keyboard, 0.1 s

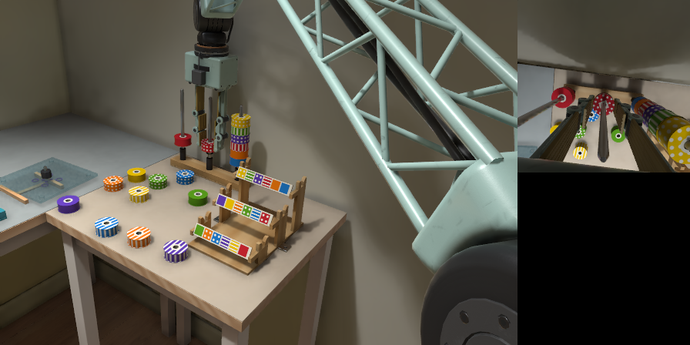R -107 480 1157, 0 100 -1, 83 -1 -56, 49. Base. Camera 596, 3 44 90, 100 -7 0

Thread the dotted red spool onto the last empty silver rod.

> f3 x3
